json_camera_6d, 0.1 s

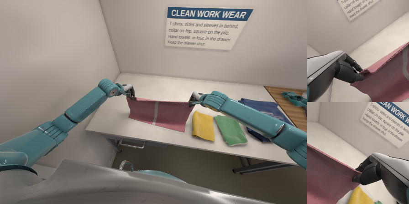R 231 14 639, -15 53 83, 18 -81 56, 0, tips 13 38 125, 22 49 125, 3 49 126. L -139 -34 683, 19 59 79, -17 81 -56, 2, tips 13 -38 125, 22 -53 126, 1 -55 126. Base. Head 10 50. Camera 1532, 0 -64 -77
{"right": {"position": [0.231, 0.014, 0.639], "rotation": [-0.972, -0.234, -0.028, 0.179, -0.812, 0.555], "gripper": 0.000, "thumb": [0.013, 0.038, 0.125], "index": [0.022, 0.049, 0.125], "middle": [0.003, 0.049, 0.126]}, "left": {"position": [-0.139, -0.034, 0.683], "rotation": [0.967, 0.030, -0.254, -0.172, 0.809, -0.561], "gripper": 0.002, "thumb": [0.013, -0.038, 0.125], "index": [0.022, -0.053, 0.126], "middle": [0.001, -0.055, 0.126]}, "base": [0.000, 0.000, 0.000], "head": [0.176, 0.873]}

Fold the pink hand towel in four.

{"right": {"position": [0.233, 0.011, 0.643], "rotation": [-0.972, -0.234, -0.031, 0.179, -0.815, 0.551], "gripper": 0.000, "thumb": [0.021, 0.078, 0.104], "index": [0.018, 0.024, 0.111], "middle": [0.005, 0.034, 0.117]}, "left": {"position": [-0.139, -0.039, 0.687], "rotation": [0.968, 0.037, -0.249, -0.174, 0.815, -0.553], "gripper": 0.000, "thumb": [0.020, -0.079, 0.104], "index": [0.018, -0.026, 0.112], "middle": [0.005, -0.040, 0.118]}, "base": [0.000, 0.000, 0.000], "head": [0.175, 0.873]}
